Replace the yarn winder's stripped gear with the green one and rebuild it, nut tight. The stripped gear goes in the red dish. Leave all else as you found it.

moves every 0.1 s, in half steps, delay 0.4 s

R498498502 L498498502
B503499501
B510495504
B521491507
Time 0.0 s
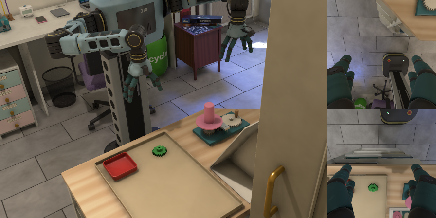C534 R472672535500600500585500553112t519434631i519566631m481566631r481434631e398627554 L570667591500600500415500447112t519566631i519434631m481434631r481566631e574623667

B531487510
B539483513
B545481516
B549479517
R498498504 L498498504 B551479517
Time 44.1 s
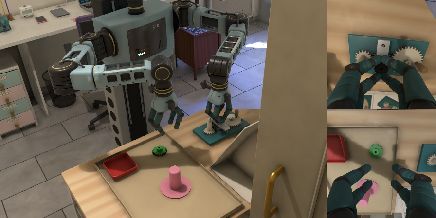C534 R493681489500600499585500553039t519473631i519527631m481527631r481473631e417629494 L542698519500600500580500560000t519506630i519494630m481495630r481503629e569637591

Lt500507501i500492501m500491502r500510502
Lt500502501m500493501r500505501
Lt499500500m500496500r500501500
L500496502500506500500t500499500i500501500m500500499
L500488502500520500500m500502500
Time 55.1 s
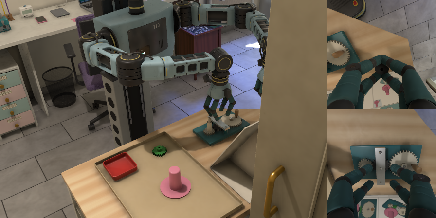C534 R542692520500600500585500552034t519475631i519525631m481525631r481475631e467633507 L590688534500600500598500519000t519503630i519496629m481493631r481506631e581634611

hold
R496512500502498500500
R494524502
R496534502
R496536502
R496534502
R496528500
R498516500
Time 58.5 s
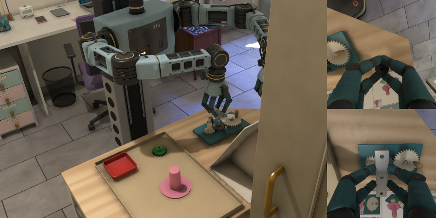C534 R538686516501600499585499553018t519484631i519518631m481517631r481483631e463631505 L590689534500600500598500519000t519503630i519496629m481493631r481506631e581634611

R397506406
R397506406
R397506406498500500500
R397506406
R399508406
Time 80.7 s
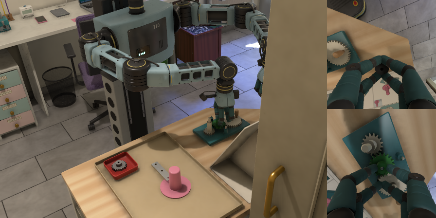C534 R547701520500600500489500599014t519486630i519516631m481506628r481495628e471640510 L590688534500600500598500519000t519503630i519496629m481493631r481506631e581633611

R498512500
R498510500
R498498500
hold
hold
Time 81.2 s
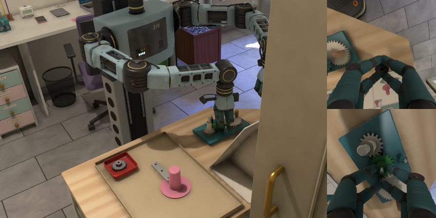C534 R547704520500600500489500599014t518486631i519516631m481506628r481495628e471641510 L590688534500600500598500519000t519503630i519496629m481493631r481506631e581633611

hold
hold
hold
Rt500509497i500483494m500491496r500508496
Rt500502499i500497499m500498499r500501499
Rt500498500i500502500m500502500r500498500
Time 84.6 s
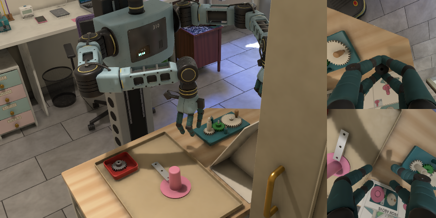C534 R512684488502600498552501585034t518475631i519526631m481524631r481475631e434633494 L590688534500600500598500519000t519503630i519496629m481493631r481506631e581633611

R430524440500540498500
R442546450500532500500
R461570469498518500500
R480582487
R492574498e502520500
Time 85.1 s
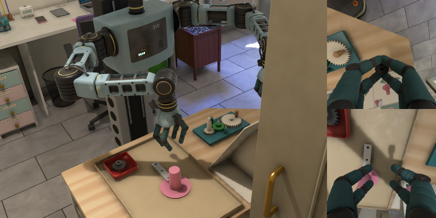C534 R495686473503600497578500563034t518475631i519526631m481524631r481475631e419635494 L590688534500600500598500519000t519503630i519496629m481493631r481506631e581633611

R498554502e504514500
R498530502e502502500
Re502502500
hold
hold
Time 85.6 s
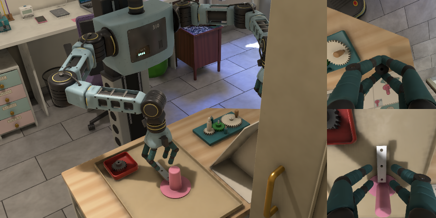C534 R487700466502600496586500551034t518475631i519526631m481524631r481475631e414640495 L590688534500600500598500519000t519503630i519496629m481493631r481506631e581633610

hold
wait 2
R502498504
R504498504
hold
hold
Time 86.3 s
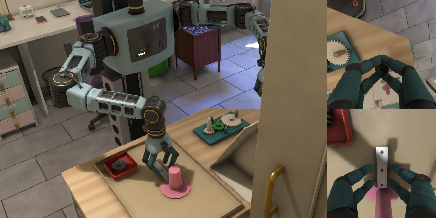C534 R487704466503600496586500552034t518475631i519526631m481524631r481475631e414640495 L590688534500600500598500519000t519503630i519496629m481493631r481506631e581633610

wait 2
R496502504
R496504504
R496508504
R498510504
R498510504
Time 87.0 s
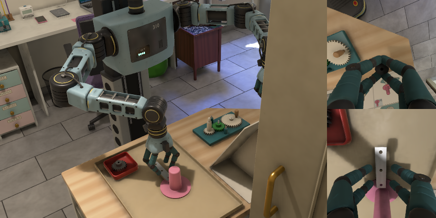C534 R487704466503600496586500552034t518475631i519526631m481524631r481475631e414640495 L590688534500600500598500519000t519503630i519496629m481493631r481506631e581633610

R498510502
R498510502
R498510502
R500510502
R500510502
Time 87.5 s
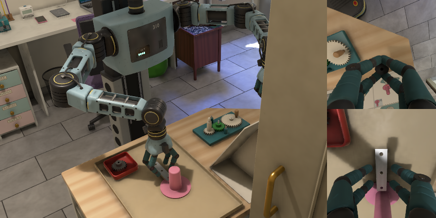C534 R487706466503600496586500552034t518475631i519526631m481524631r481475631e414641495 L590688534500600500598500519000t519503630i519496629m481493631r481506631e581633610

R500510502
R500508502
R500498502
hold
hold
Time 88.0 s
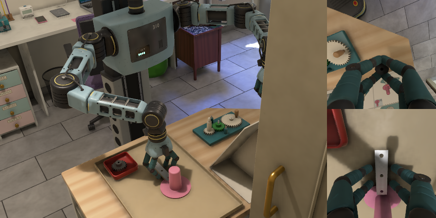C534 R487709466502600496586500552034t518475631i519526631m481524631r481475631e414642495 L590688534500600500598500519000t519503630i519496629m481493631r481506631e581633610

R498498502t501500500
hold
hold
Rt500501500r500501500
Rt500505500i500496500m500496500r500504500
hold
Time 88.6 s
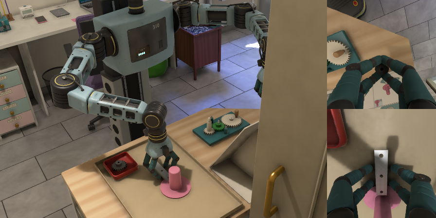C534 R487709466502600496586500552034t518475631i519525631m481524631r481475631e414642495 L590688534500600500598500519000t519503630i519496629m481493631r481506631e581633610

Rt500505500i500496500r500504500
Rt500505500i500496500m500496500r500504500
Rt500505500i500496500m500496500r500504500
Rt500505500i500496500r500504500
Rt500499500i500501500m500501500r500504500
Rt500502499i500497499m500497499r500503499
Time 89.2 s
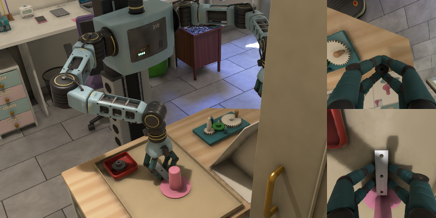C534 R487709466503600496586500552026t519480631i519522631m481521631r481479631e414642495 L590688534500600500598500519000t519503630i519496629m481493631r481506631e581633610

Rt500505497i500491497m500492497r500507497
Rt500509497i500486496m500487496r500512496
R500490502m500487496r500512496
R500474502i500487496
R500452502
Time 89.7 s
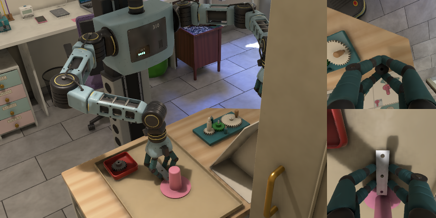C534 R487709466503600496586500552022t519483631i519521631m481520631r481482631e414642495 L590688534500600500598500519000t519503630i519496629m481493631r481506631e581633610

R500430502
R508410512
R521398525502500502500
R544410546
R570438568
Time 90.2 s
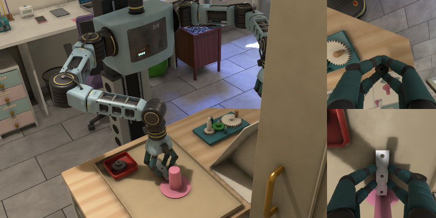C534 R487706466503600496586500552019t519484630i519519631m481518630r481483631e413641495 L590688534500600500598500519000t519503630i519496629m481493631r481506631e581633610

R587466585
R597482593502498500500
R597490595e592492501
R597492597e596492507
R595492597502500500500e596492513
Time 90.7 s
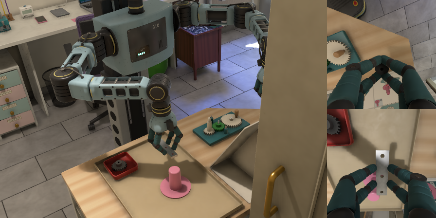C534 R493687473502600496586500551019t519484631i519519631m481518630r481483631e418635494 L590688534500600500598500519000t519503630i519496629m481493631r481506631e581633610

R595492595e603492522
R597492595
R597492595502498500500
R593498593
R587512589
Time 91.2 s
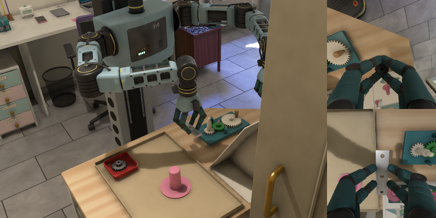C534 R515684493501600497585501552019t519484631i519519631m481518630r481483631e438633495 L590688534500600500598500519000t519503630i519496629m481493631r481506631e581633610

R568534568
R543554544
R517556519502500498500
R502546504
R498528500
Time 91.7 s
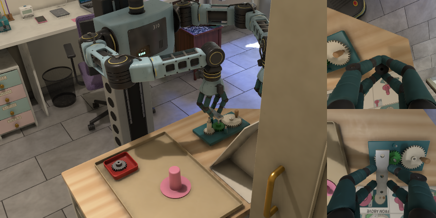C534 R535683512500600498585501553019t519484631i519519631m481518630r481483631e461632503 L590688534500600500598500519000t519503630i519496629m481493631r481506631e581633611

hold
hold
hold
hold
R496498500
